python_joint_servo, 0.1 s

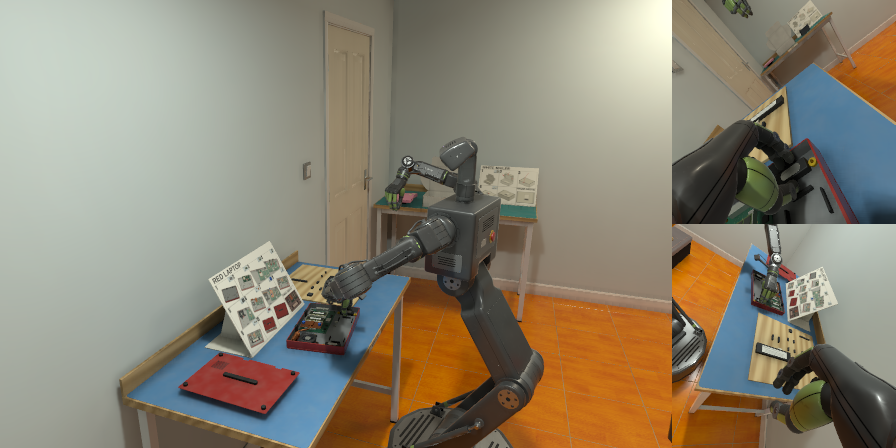R joints 97 63 -80 73 -57 93 113, 482 -362 316, 0 0 -100, 13 99 0, 14, tips 15 32 124, 24 62 126, 7 62 125, -10 40 66, -22 39 60. L joints 55 68 -91 106 132 -22 -80, 393 188 33, 12 -29 -95, -33 89 -31, 21, tips 15 -28 124, 24 -64 125, 6 -63 126, -10 -42 56, -22 -42 51. Torso joints 450. Base. Camera -538 1553 877, 56 -78 -29, -81 -58 0
right.servo_j([1.685, 1.101, -1.390, 1.266, -0.993, 1.625, 1.970])
right.gripper.move(0.014)
right.move_thumb(0.015, 0.032, 0.124)
right.move_index(0.024, 0.062, 0.126)
right.move_middle(0.007, 0.062, 0.125)
right.move_ring(-0.010, 0.040, 0.066)
right.move_little(-0.022, 0.039, 0.060)
left.servo_j([0.956, 1.194, -1.584, 1.856, 2.301, -0.388, -1.388])
left.gripper.move(0.021)
left.move_thumb(0.015, -0.028, 0.124)
left.move_index(0.024, -0.064, 0.125)
left.move_middle(0.006, -0.063, 0.126)
left.move_ring(-0.010, -0.042, 0.056)
left.move_little(-0.022, -0.042, 0.051)
torso.move(0.450)
base.move(0.000, 0.000, 0.000)

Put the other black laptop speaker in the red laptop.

right.gripper.move(0.015)
right.move_thumb(0.015, 0.033, 0.124)
right.move_index(0.024, 0.061, 0.126)
right.move_middle(0.007, 0.062, 0.126)
right.move_ring(-0.010, 0.040, 0.065)
right.move_little(-0.022, 0.039, 0.059)
left.servo_j([0.979, 1.216, -1.587, 1.881, 2.286, -0.398, -1.358])
left.gripper.move(0.023)
left.move_thumb(0.015, -0.026, 0.125)
left.move_index(0.023, -0.064, 0.125)
left.move_middle(0.006, -0.064, 0.126)
left.move_little(-0.021, -0.042, 0.051)
